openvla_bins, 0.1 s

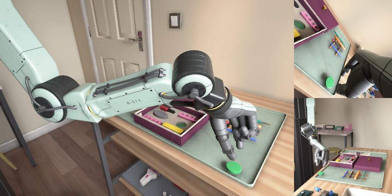R 228 128 462, 30 93 21, 72 -37 60, 15, tips 20 32 149, 20 80 150, 8 53 89, -13 49 80. Camera 422, -7 -89 -45

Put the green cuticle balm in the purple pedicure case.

128 130 129 127 128 128 34 128 128 128 128 128 128 128 128 128 128 128 128
